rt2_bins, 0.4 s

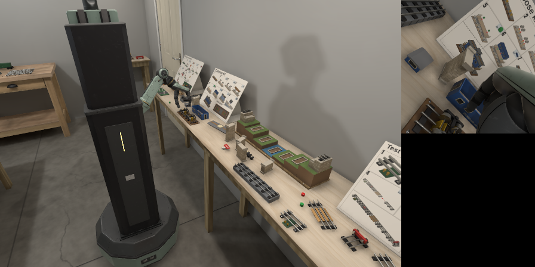R 191 -475 76, -28 -2 -96, 1 -100 1, 41, tips 20 14 148, 20 97 150, 8 53 89, -13 48 80. Base. Camera -1223 39 692, 79 -36 -50, -42 -91 -1

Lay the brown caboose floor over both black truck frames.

0 202 129 127 129 91 129 163 128 128 128 128 128 128 128 128 128 128 128 128 128 128 128
